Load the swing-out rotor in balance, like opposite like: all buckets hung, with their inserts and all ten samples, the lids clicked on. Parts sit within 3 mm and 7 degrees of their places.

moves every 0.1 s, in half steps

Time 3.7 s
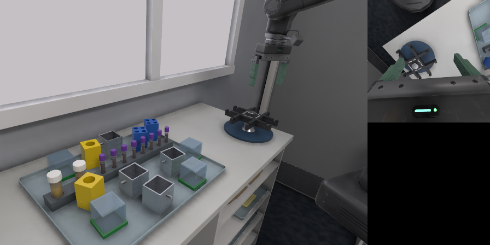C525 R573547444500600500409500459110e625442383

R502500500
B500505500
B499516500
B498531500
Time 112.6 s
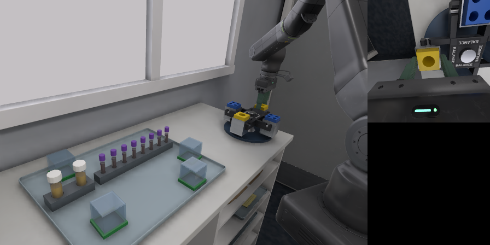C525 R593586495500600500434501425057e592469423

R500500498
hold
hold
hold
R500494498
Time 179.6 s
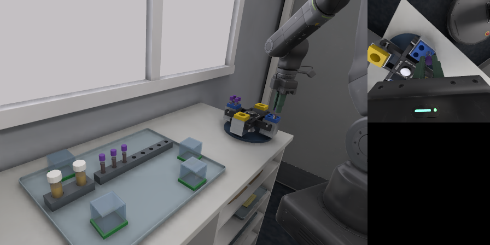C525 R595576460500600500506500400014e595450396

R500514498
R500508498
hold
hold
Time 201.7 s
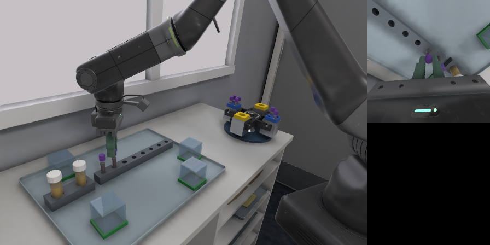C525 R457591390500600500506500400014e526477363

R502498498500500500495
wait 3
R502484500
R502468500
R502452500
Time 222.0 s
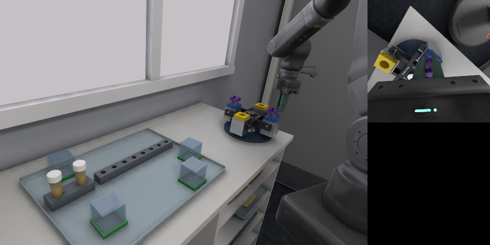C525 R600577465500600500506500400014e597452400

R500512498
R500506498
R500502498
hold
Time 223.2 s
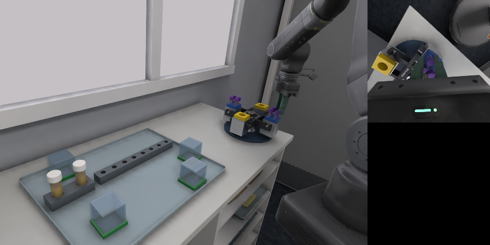C525 R600579465500600500506500400022e597453401

hold
hold
hold
hold
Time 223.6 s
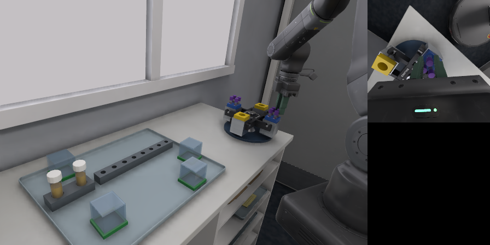C525 R600579465500600500506500400022e597453401

hold
hold
hold
hold
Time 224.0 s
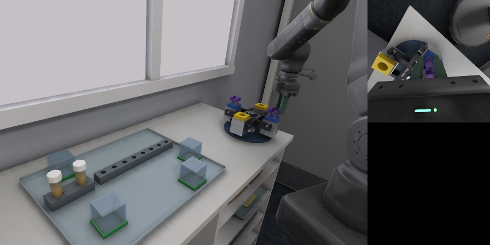C525 R600579465500600500506500400022e597453401

hold
hold
hold
hold
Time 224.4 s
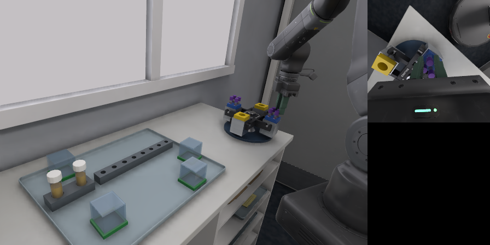C525 R600579465500600500506500400022e597453401

hold
hold
hold
hold
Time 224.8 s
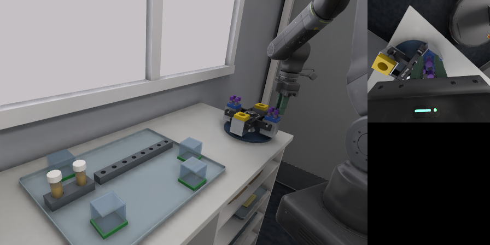C525 R600579465500600500506500400022e597453401

hold
hold
hold
hold
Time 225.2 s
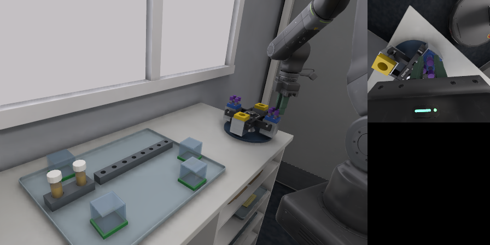C525 R600579465500600500506500400022e597453401

R500482498
R499466496
R487460490
R472464480500500500520
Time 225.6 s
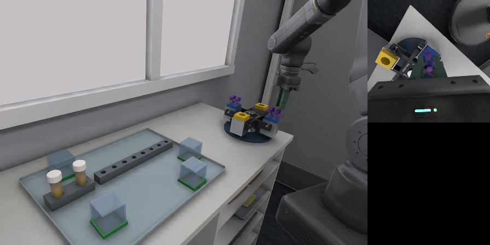C525 R598572463500600500505500400022e597450397

R448472467
R427480454
R412486446
R407492443
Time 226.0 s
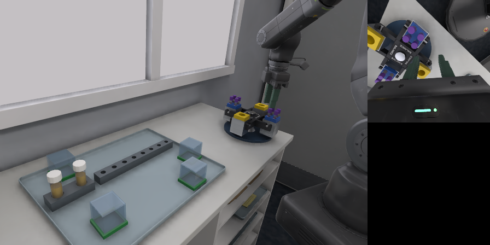C525 R582568454500600500506500400042e593447388

R405494441
R405496441
R407498441
R407500443
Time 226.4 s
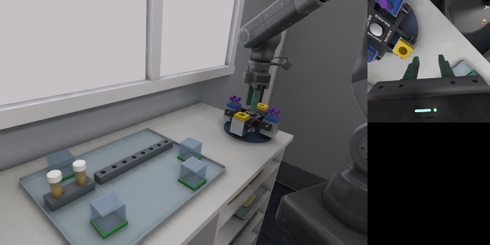C525 R561568441501600500505500400042e587445380

R405502443
R405502443
R405502443
R407504443
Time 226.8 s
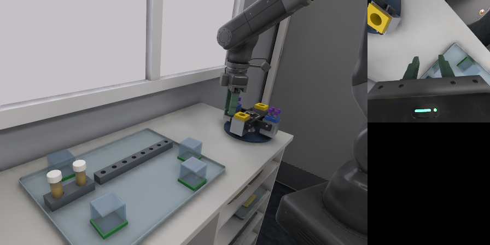C525 R541568429501600500506500400042e580446375

R407504443
R405504443
R405504443
R405506443
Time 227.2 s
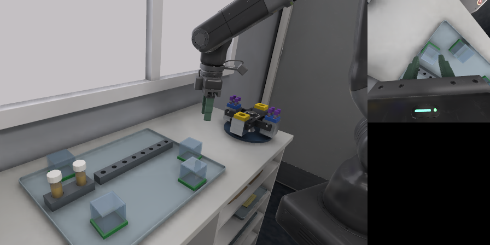C525 R520569417501600500505500400042e571448371

R407506443
R407506443
R407506443
R407508443
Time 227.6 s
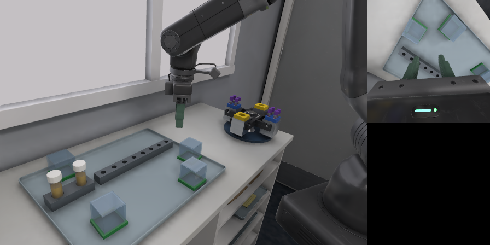C525 R499571405501600500506500400042e560452368

R408508446
R408508446
R409508444
R409508444
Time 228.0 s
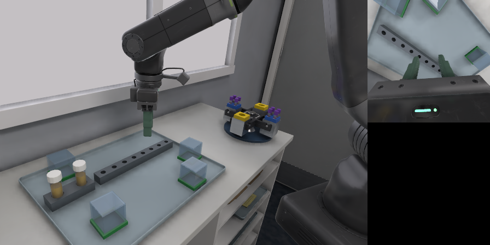C525 R478573393501600500505500400042e548458363

R409508444
R409510444
R409510444
R408512446
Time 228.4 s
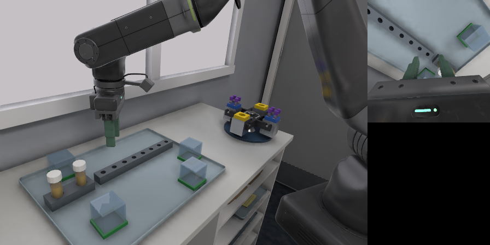C525 R458576380501600500505500400042e535467358

R416514449
R427514454
R446510467
R464506479
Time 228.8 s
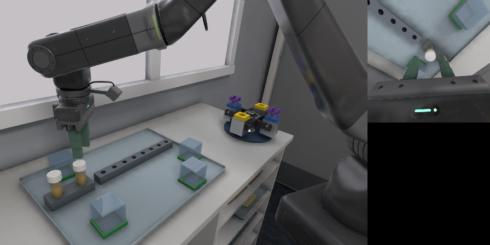C525 R443579372501600500505500400042e524478353

R485502490
R499500496
hold
R502498500
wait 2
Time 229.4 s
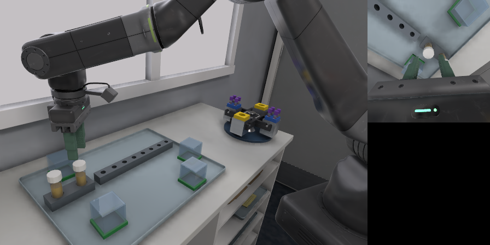C525 R441579371500600500506500400042e523479353

R504498501
hold
hold
R502498500
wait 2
R502512500
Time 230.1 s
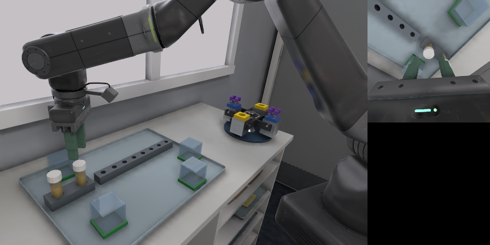C525 R442579371500600500506500400042e523479353

R502526500
R502532500
R502530500
R504528501
